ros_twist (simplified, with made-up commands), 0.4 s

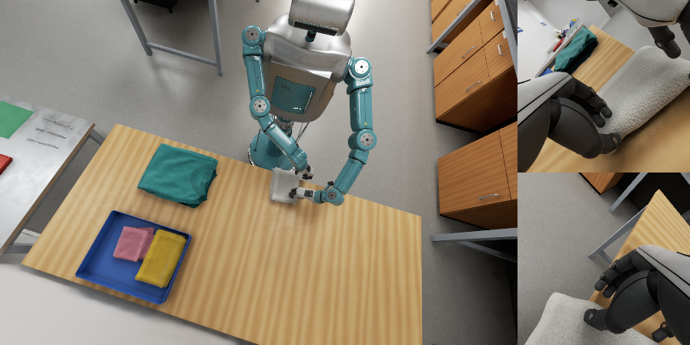R 426 182 846, 1 -17 -99, -4 98 -17, 29, tips 15 24 124, 21 69 125, 4 69 125. L 554 190 844, 1 -17 -98, -5 98 -17, 23, tips 15 -30 124, 21 -70 125, 4 -65 125. Base. Camera 904 7 1887, -37 -4 -93, -30 95 7

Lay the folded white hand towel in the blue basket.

right_twist: {linear: {x: 0.000, y: 0.007, z: 0.059}, angular: {x: 0.20, y: 0.00, z: -0.08}}
right_gripper: {position: 0.029}
right_thumb: {thumb_x: 0.000, thumb_y: 0.000, thumb_z: 0.000}
right_index: {index_x: 0.000, index_y: 0.000, index_z: 0.000}
right_middle: {middle_x: 0.000, middle_y: 0.000, middle_z: 0.000}
left_twist: {linear: {x: -0.003, y: 0.019, z: 0.060}, angular: {x: 0.13, y: 0.02, z: 0.06}}
left_gripper: {position: 0.029}
left_thumb: {thumb_x: -0.001, thumb_y: 0.011, thumb_z: 0.001}
left_index: {index_x: 0.000, index_y: 0.000, index_z: 0.000}
left_middle: {middle_x: 0.000, middle_y: -0.011, middle_z: 0.000}
cmd_vel: {linear: {x: 0.000, y: 0.000}, angular: {z: 0.000}}
